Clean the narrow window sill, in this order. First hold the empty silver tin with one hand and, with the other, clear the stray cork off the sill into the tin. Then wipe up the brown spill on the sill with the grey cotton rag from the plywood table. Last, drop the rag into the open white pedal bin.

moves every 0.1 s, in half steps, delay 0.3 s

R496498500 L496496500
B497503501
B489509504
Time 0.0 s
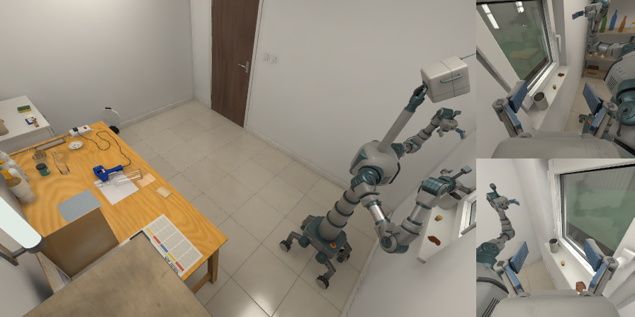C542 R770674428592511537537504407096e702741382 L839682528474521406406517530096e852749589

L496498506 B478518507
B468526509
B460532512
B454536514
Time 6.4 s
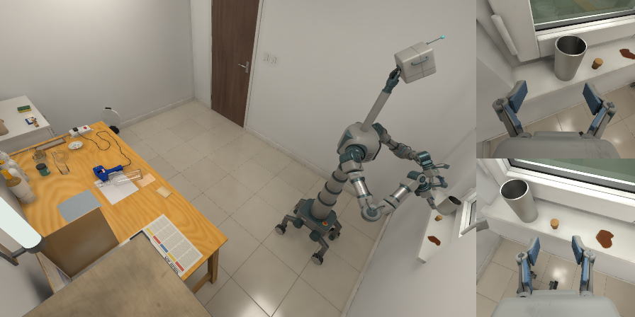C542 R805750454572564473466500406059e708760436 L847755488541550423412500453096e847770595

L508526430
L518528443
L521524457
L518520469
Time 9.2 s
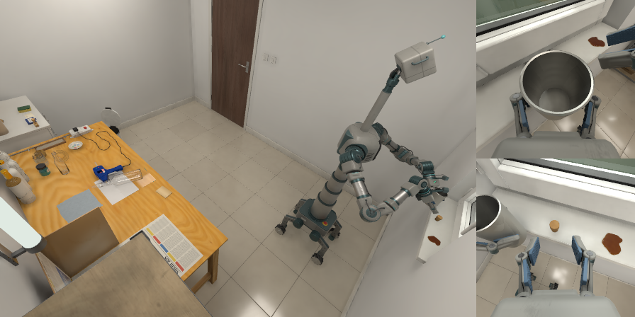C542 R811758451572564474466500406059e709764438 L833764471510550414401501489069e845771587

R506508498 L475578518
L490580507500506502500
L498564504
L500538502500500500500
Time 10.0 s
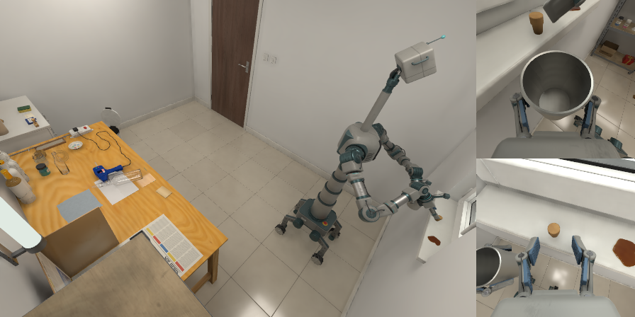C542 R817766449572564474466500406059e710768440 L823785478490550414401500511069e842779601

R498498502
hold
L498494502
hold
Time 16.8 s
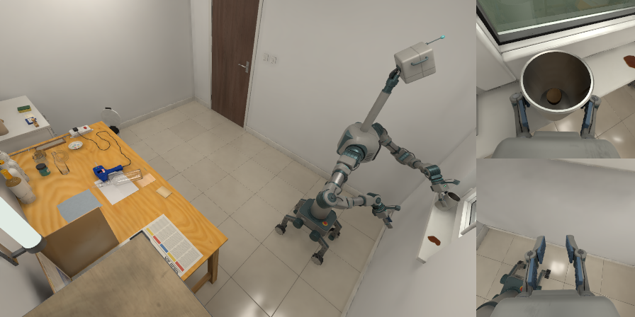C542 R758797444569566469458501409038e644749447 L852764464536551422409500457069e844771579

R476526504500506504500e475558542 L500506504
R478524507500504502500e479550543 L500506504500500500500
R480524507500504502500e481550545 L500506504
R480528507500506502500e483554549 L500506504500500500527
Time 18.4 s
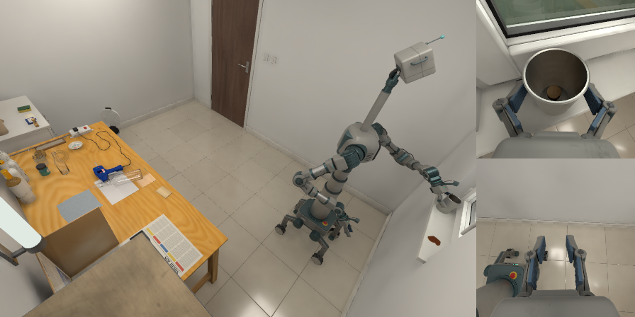C542 R723852457553574460439501420038e630788519 L853766466542550424412500452096e842773578

R445584541505506508500e536514560 L488456591508492505500
R445580545505504508500e535512552 L508466597512488507477
R445576551507504510500e533508546 L520472597514484507500
R442572554509504513500e520502531 L522476592514484507497
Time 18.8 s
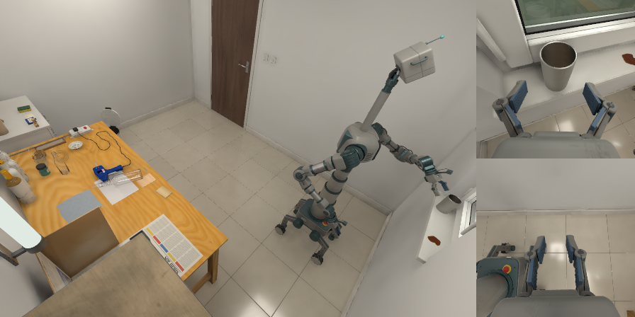C542 R711872464548578459435501424038e636791535 L847756482543551425413500450094e845771586

R440570558509502513500e505498514 L520480569510486507500
R438568560511502513500 L513486545508490505500
R440562560511500513500 L505492522
R444558557511500513500 L499494508
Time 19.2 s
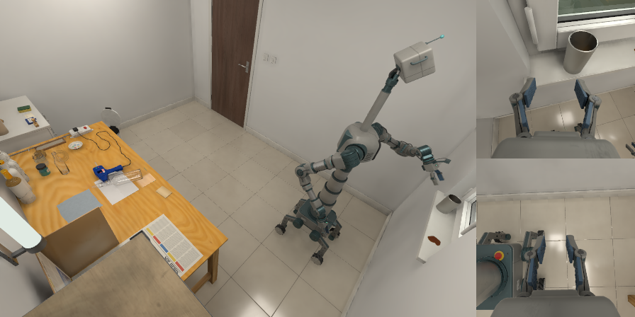C542 R699889475541583463433500426038e641792544 L850751502547559435419500441071e849766596

R455546545509500511500
R472528530506500506500
R485514515
R494504506
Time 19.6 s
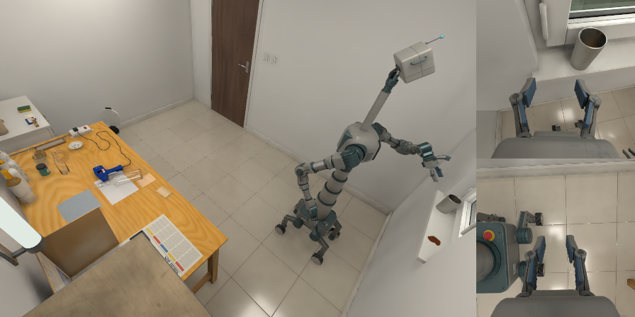C542 R686903487533589470433500426038e641792544 L852750506548561438421500439070e850764599

hold
hold
hold
hold
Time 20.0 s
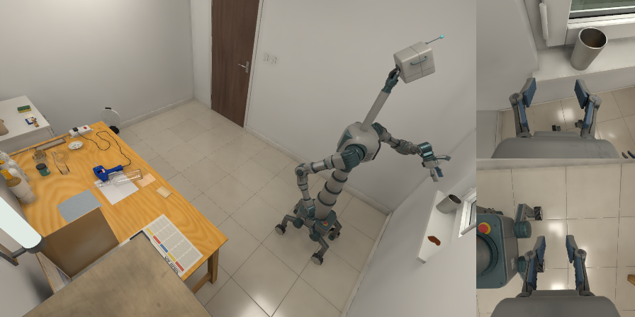C542 R684906490532590471433500426038e641792544 L852750506548562438421500439070e850764598

hold
R500498498
hold
hold
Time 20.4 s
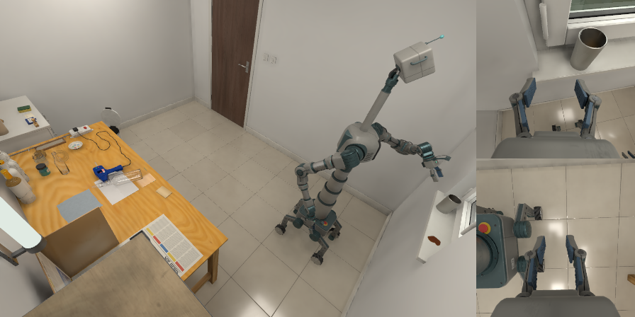C542 R684906490531590471433500426038e641792544 L852750506548562438421500439070e850764598

hold
hold
B497497498
B493493494
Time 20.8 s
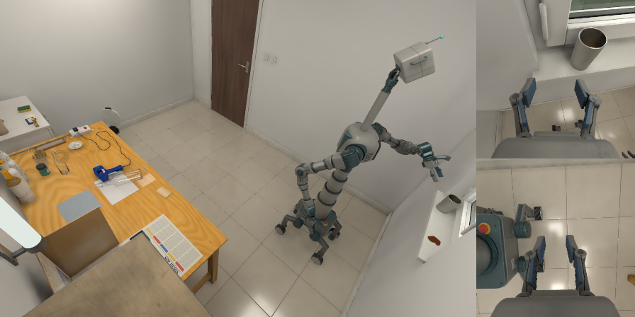C542 R684906490531590471433500426038e641792544 L852750506548562438421500439070e850764598

B490488491
B486483488
B482478485
B478475482
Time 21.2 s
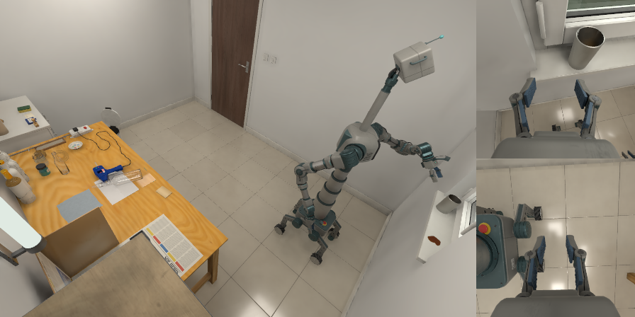C542 R681905491531591471432499427038e639792545 L849750505547562437420500440070e849764597

B475471479
B471468475
B468465473
B465462471
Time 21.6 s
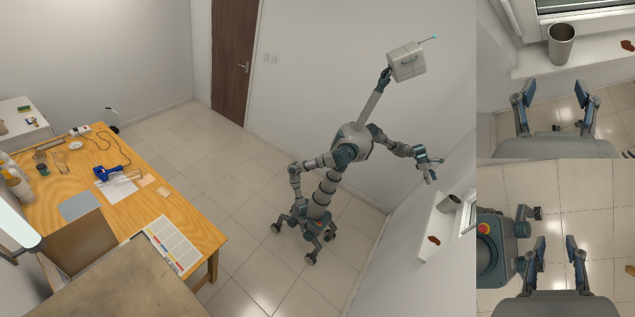C542 R664906491530591469429500430038e627792546 L833750497544562435417500444070e839764590

B462458469
B460455466
B457452464
B455451463
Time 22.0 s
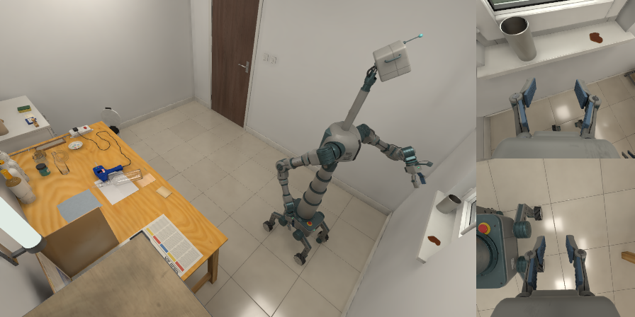C542 R637906495527591467423500436038e605792553 L806750487539562431413500451070e820764579

B454449462
B453448461
B451446460
B451446459
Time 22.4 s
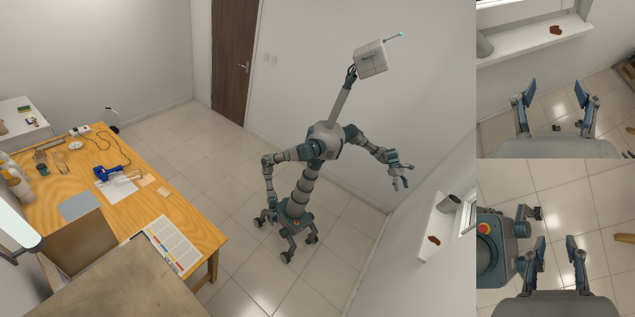C542 R602906503523591464417500445038e578792564 L769750477531562428408500461070e794764568

B450446458
B450446459
B451446459
B452446460
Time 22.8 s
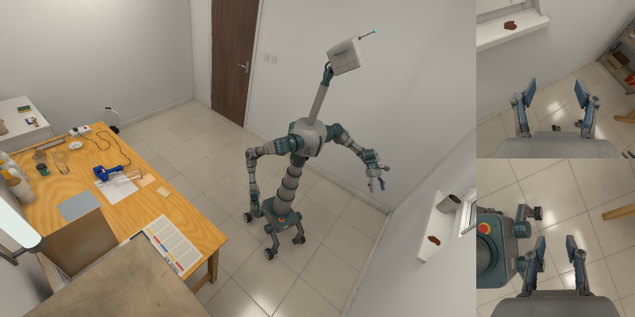C542 R565906517519590462410500456038e548792581 L727750470522562424404500472071e763764558

B452447460
B453449461
B455451463
B457452465
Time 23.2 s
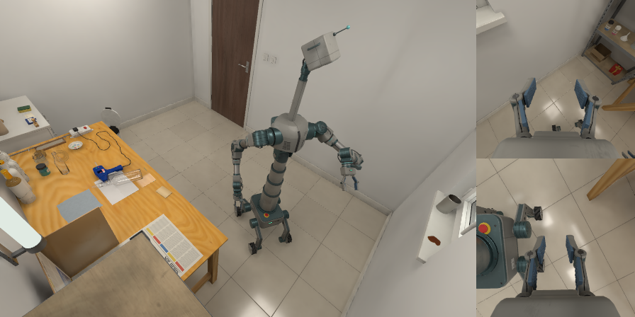C542 R529906535514590460406500467038e520792601 L683750469513562422401500484070e731764551

B459455466
B462458468
B465460470
B467463472
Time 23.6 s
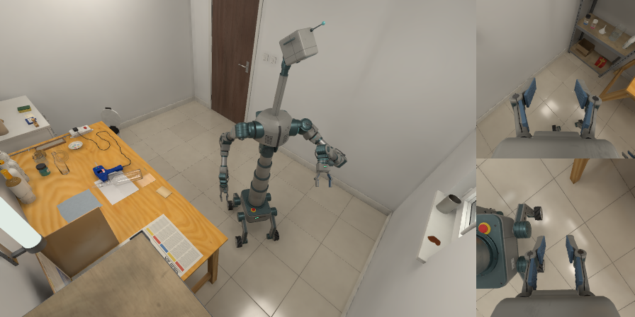C542 R498906556510590458403500478038e497792622 L644749473504562421400501495070e700764549

B470467475
B474471479
B478474481
B482478484
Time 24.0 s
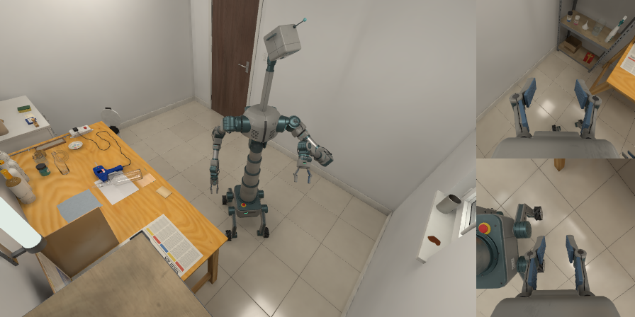C542 R476906574506590458401500486038e480792641 L614749478497562421400501504070e676764550

B485483487
B488487490
B492491494
B497496497
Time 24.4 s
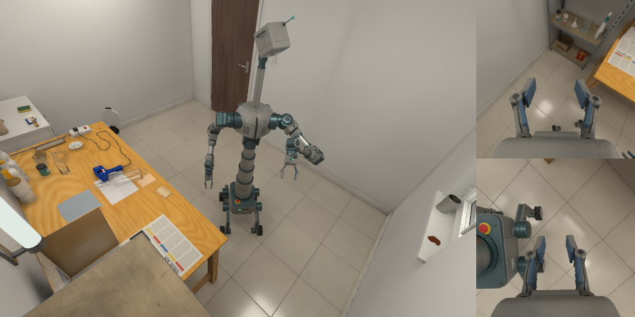C542 R463906587503590457400500492038e470792654 L596749483493562422400501510070e660764551

B500498498
B501494497
B501488494
B501481490
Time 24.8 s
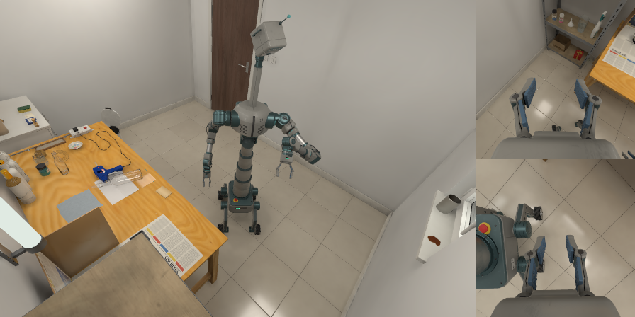C542 R459906591503590457400500494038e467792659 L590749485491561422401501511070e655764552

B502475486
B502469483
B502465480
B502460477
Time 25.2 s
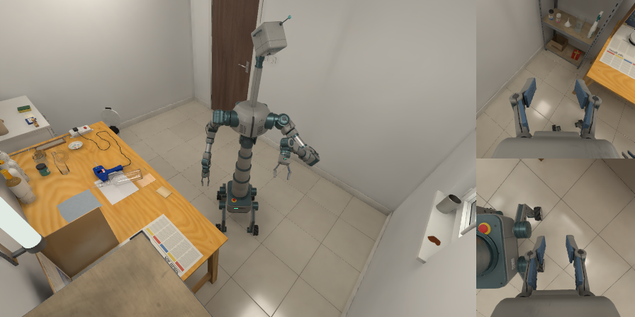C542 R454905592501590457400499496038e463792660 L584750483489561422401500514070e649764549

B503456475
B503452472
B503447469
B503442467
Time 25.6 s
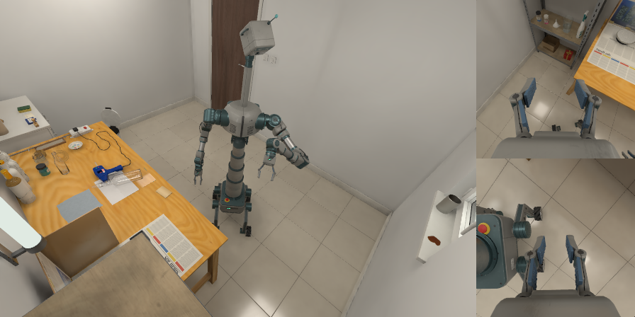C542 R436906596499590457400500502038e449792662 L557750479484562423402500520070e628764540

B503438465
B503436463
L496496504 B503433462
B503430461
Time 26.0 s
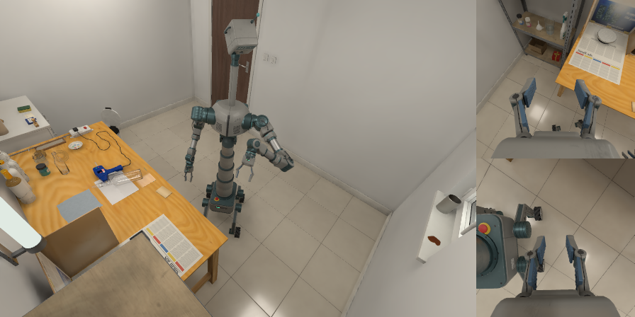C542 R411905603495590458401500512038e432792668 L522750476477562425404500529070e599764531

B503428459
B503427458
B503426458
B503426458
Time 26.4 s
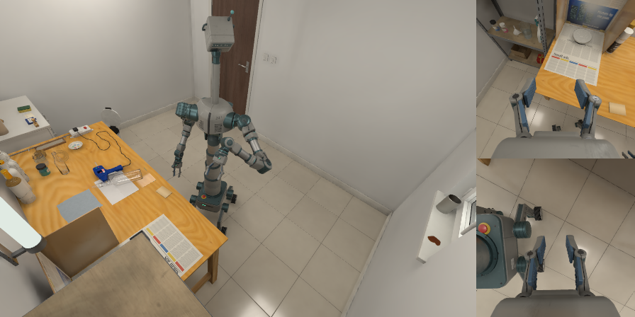C542 R382906616490590459403500523038e410792678 L476750476468562428408500540070e561764522

B503427458
B503427459
B503428459
B502429460
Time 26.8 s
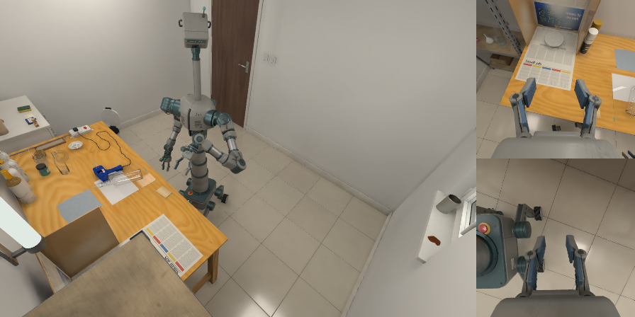C542 R351906634485591460407500536038e389792692 L427750483460562432414500552070e518764518

B502432461
B503434462
B503437464
B503440466
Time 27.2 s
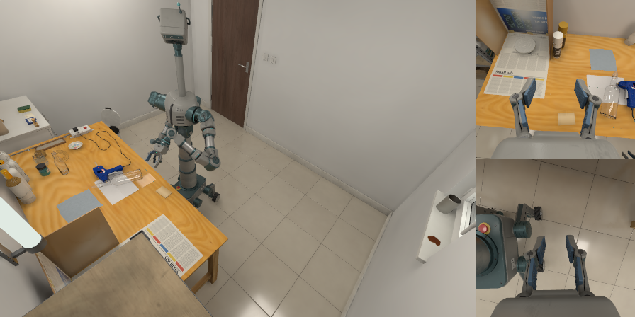C542 R325906655480591462412500547038e369792708 L381750496452562438421500562071e476764520

B503444468
B503448470
B502452473
B502457476
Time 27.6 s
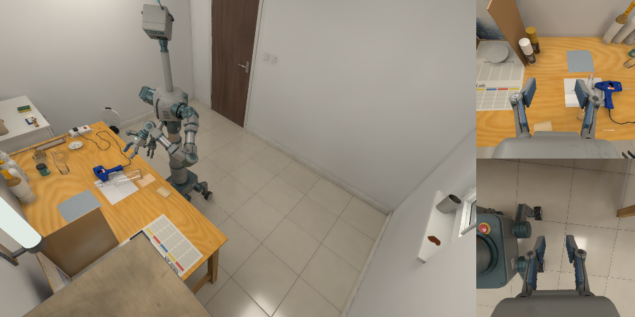C542 R304906676476590465417500556038e353792724 L342750512445562443428501570070e438764525

B502461478
B502467481
B502473484
B502479488
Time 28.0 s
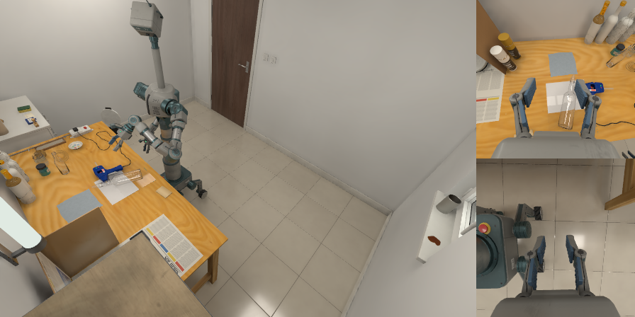C542 R289906693473590467422500562038e342792737 L315750527441562448434501575070e411764532

B501484491
B501490494
hold
hold
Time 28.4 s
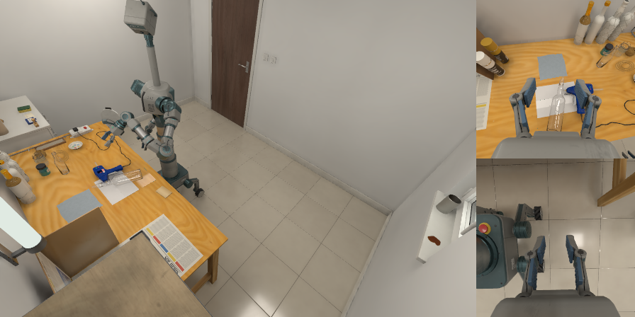C542 R282906703472590468425500566038e337792745 L300750535439562451438501578070e395764537

hold
R502498500 L504500500
R500506502e498510498 L500506502e494508500
R500518502e504522494 L498514504e496518500
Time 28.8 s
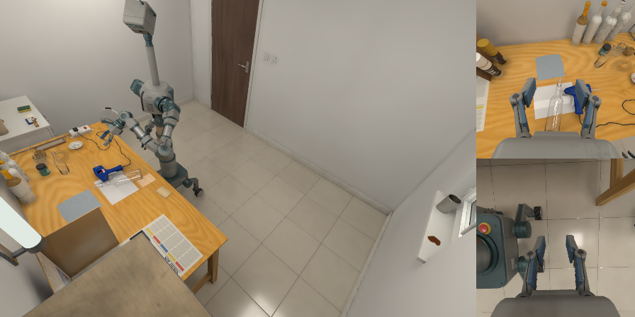C542 R281906704472590468425500566038e336792747 L299750536438562451438500579070e392764538

R500528500e508532493 L500524504e498528498
R500534500e508540493 L502534502e500538498
R502542502e505544492 L502544502e502544498
R504550502e499548492 L502550502e504548500
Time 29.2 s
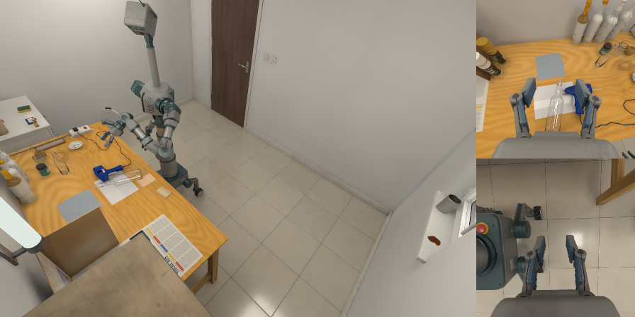C542 R281909704472590468425500567038e336794746 L299753536438562451438500579070e391766538

R502550502e499546492 L502548502e502548500
R502542502e502542494 L502542502e500544498
R502538502e504540496 L502538502500500500500e498540498
R500538502e502540496 L502538500e496542498
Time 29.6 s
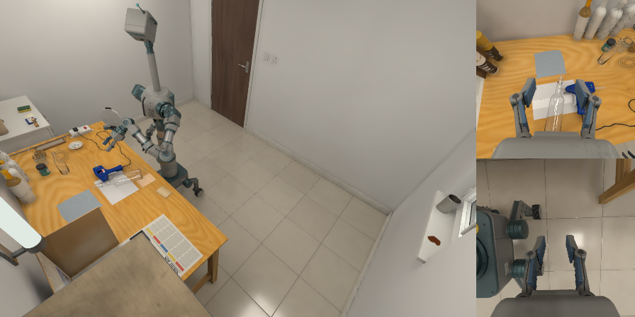C542 R282919704472590468425500566038e336804745 L299764536438562451438500579070e392775538

R500540500e500542496 L500540500e498544498
R500538500e502540496 L500538502e496542496
R502538502e502540496 L502538502e496542496
R502540502e500540496 L502540500e498544498
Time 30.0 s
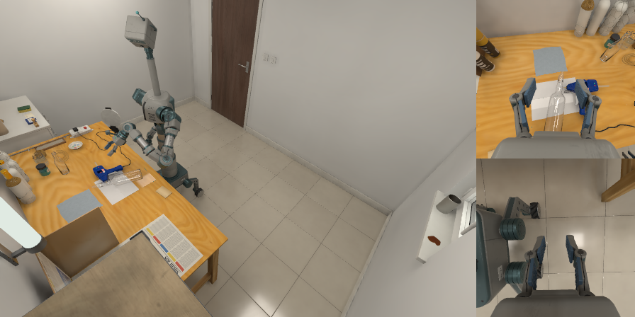C542 R282929705471590468425500566038e336813744 L299773536438562451438500579070e392785538

R502538502e500540496 L502538500e496542496
R502542502500500498500e498542496 L500542502e496546496
R502542500e498542496 L500542502e494546496
R502540500e498540496 L500540502e494546496
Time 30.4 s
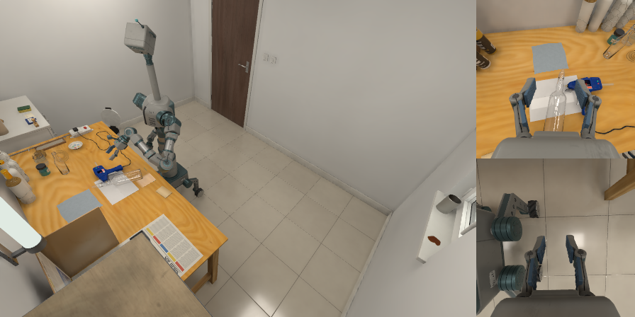C542 R282938705471590468425500566038e337822743 L299782536438562451438500579070e391794537

R500540500e498540496 L502540502e496544496
R500542502e496540496 L502540502e496544496
R500540502e496538496 L502538502e494544494
R500538500e498538496 L502536502e492542493
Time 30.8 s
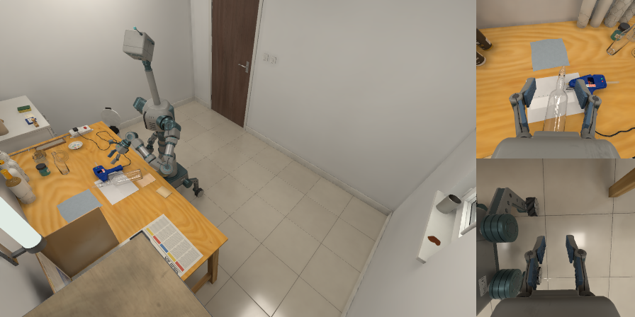C542 R282947705472591469425500566038e336831742 L299792536438562451438500579071e390804536

R500538500e498540496 L502538502e492544493
R500536500e500538494 L500534502e491542491
R498528498500500502500e504534494 L500524502e485538491
R498518498e504524496 L502514502e488526493
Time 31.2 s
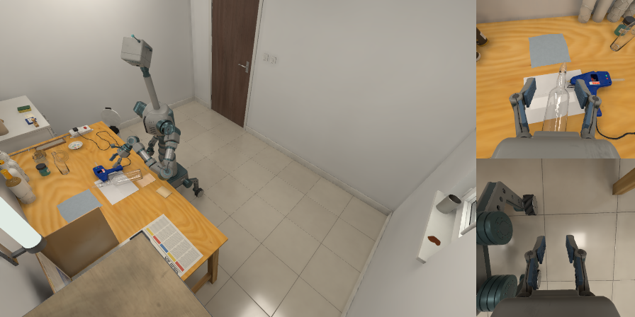C542 R282956705472591468425500566038e336839742 L299801536438562451438500579071e389814535

R498508498e502512496
Re500504496 L502496502
hold
hold
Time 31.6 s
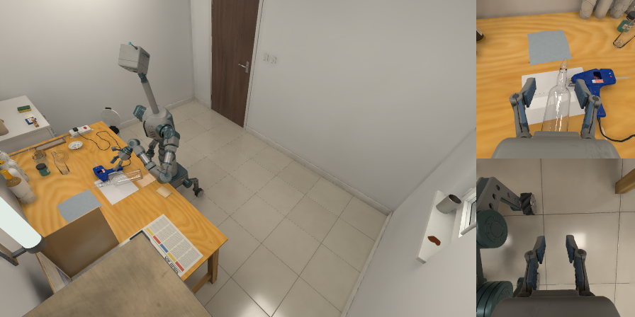C542 R282962704472591469425500566038e336846741 L299806536438562451438500579071e387822533

hold
L492506493e508492497
L481514483e512484493
L464524462500498500500e504494496
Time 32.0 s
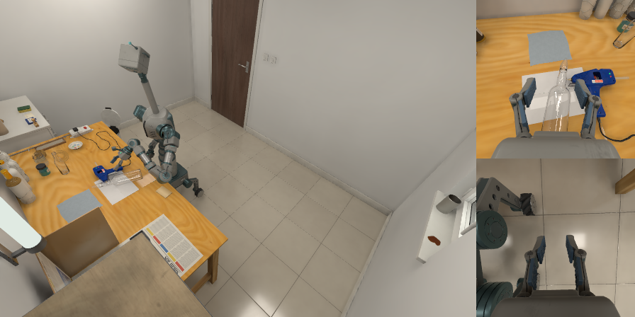C542 R281962704472591469425500566038e336847740 L299806536438562451438500579070e387822533

L447534446500496500500e490510503
L438542438
L436544434502498500500
L436546434502496500500
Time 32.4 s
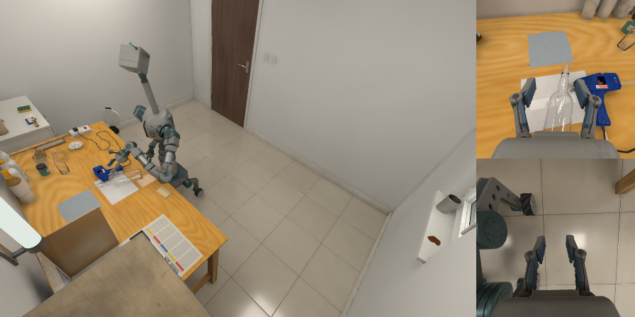C542 R281962704472591469425500566038e336847740 L293810530439562451437501578070e388820532

L434544432
L434544434500498500500
L434542434500496500500
L436544434
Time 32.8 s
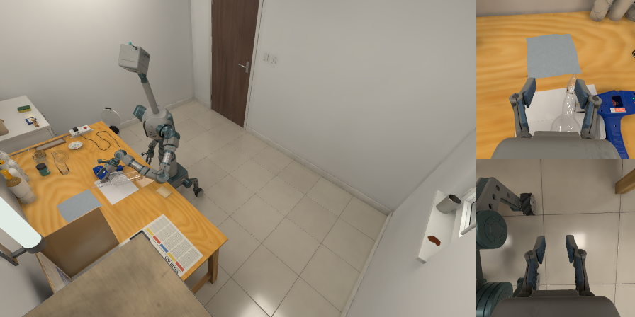C542 R281962704472591469425500566038e336847740 L279821515441563450435500576070e382823533

L436544434498496502500
L438540434498496502500
L444536440
L457526457500498500500
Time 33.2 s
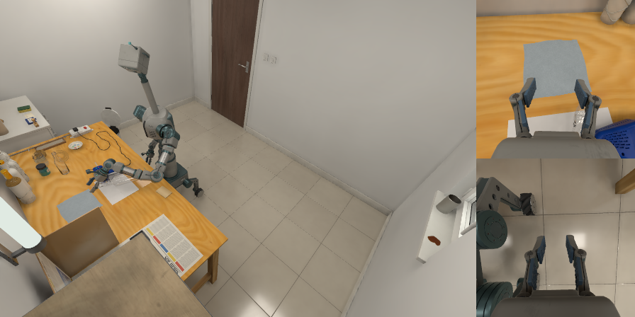C542 R281962704472591469425500566038e336847740 L265831500443564449434500575070e372824536

L474516474
L489504489
hold
hold
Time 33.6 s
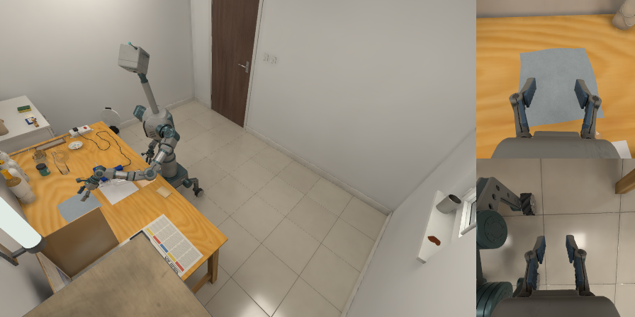C542 R281962704472591469425500566038e336847740 L254839488444565449432500574071e360822538

hold
hold
hold
L500498502
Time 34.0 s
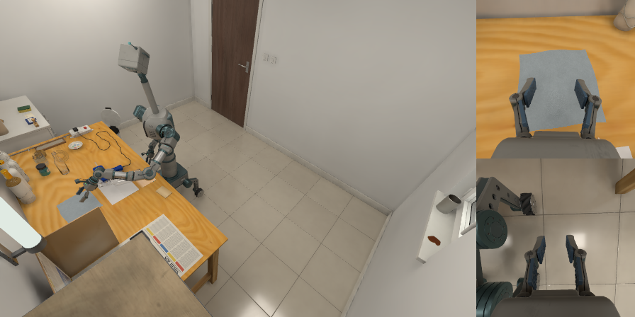C542 R281962704472591469425500566038e336847740 L253840488444565448432500574070e358822539

L498498502
hold
hold
hold
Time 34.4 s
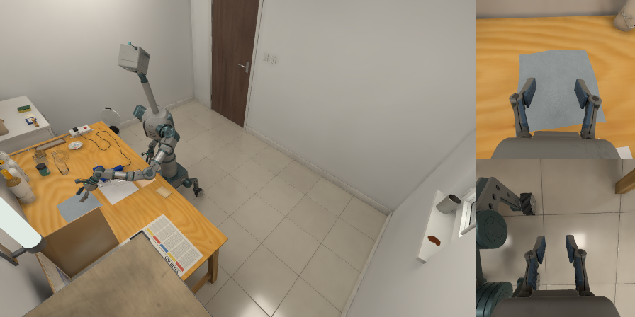C542 R281962704472591469425500566038e336847740 L253840488444565448432500574070e358822539

L498506500
L492520495
L485536491
L481546489
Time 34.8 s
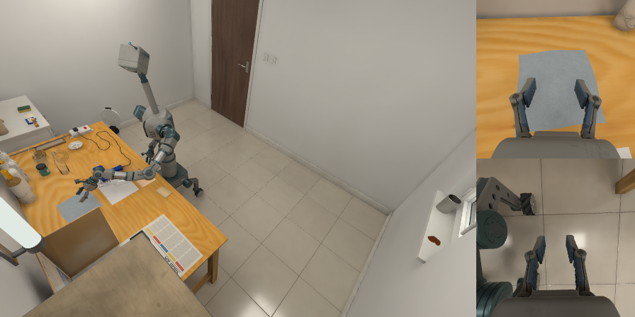C542 R281962704472591469425500566038e336847740 L252840488444565448432500574071e358822539

L481548491
L485544491
L490536495
L498526498498498502500
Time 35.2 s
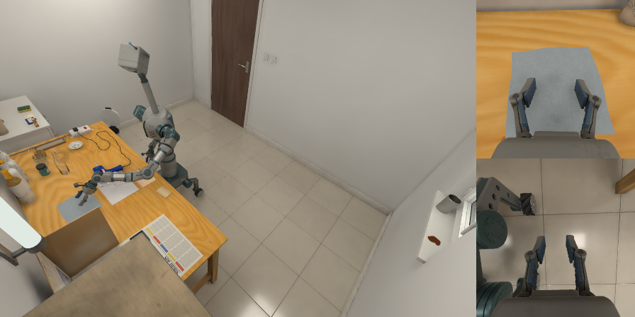C542 R281962704472591469425500566038e336847740 L249849485444565449432500574070e354823541

L502520502
L502518502
hold
L502514500502500498500
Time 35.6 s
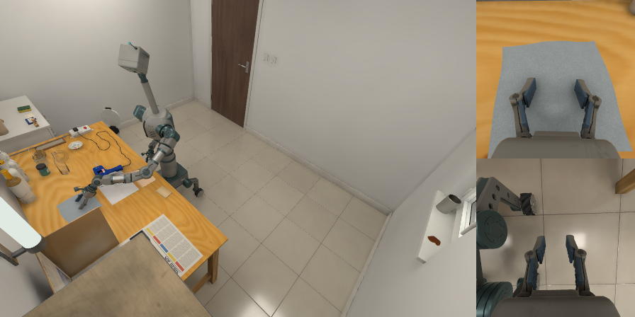C542 R281962704472591469425500566038e336847740 L247857484444564448432500573071e351825544

hold
hold
L502508500
L502504500502500498490
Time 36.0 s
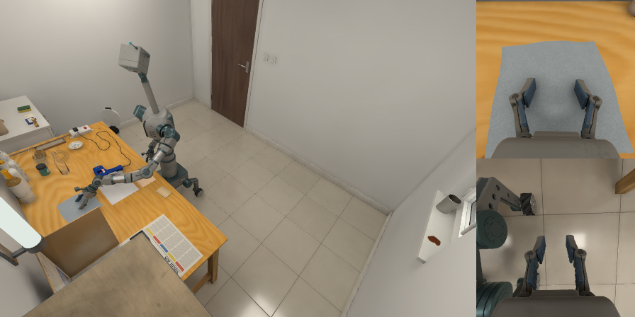C542 R281962704472591468425500566038e336847740 L246857484443563447432500573071e351826544

L502502500502500498490
L502502500500500498490
L502504500500500498490
L504506500500500498490
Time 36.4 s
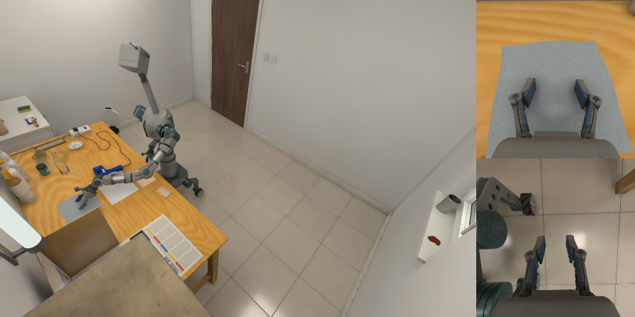C542 R281962704472591469425500566038e336847740 L246857484444564447432500573069e351826544

L504506498500500498490
L506508496500500498490
L506508496500500498490
L504510498500500498490
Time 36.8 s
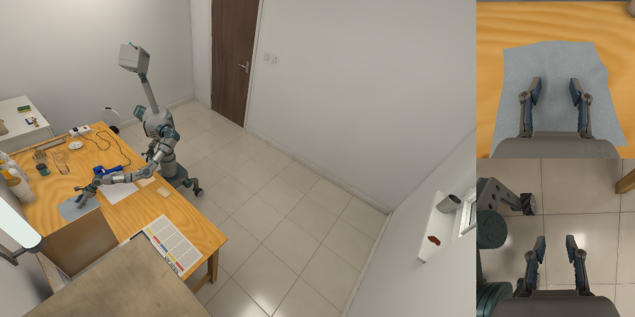C542 R281962704472591468425500566038e336847740 L246856485443564448432500574050e351825544

L504510498500500498490
L504510498500498496490
L504510496500498496490
L504510496500500496490
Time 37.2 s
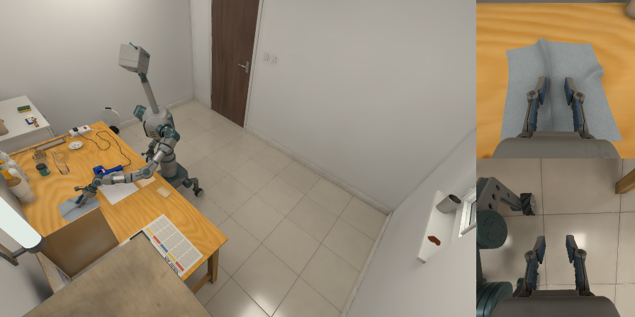C542 R281962704472591468425500566038e336847740 L246856485442563448433499574031e351826544

L506510496502500496491
L506510496500498498493
L506510496500498498495
hold
